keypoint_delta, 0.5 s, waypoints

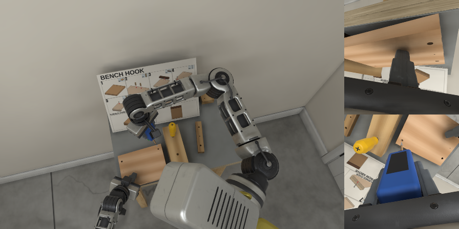R -91 988 423, 12 99 4, -58 10 -81, 42. L -165 1212 309, 25 69 68, -94 0 34, 0. Base. Camera 1253, 0 90 44, 100 0 0

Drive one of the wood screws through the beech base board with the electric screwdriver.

R500520501495500492507498508 L501506501497502499505501496 B500500500
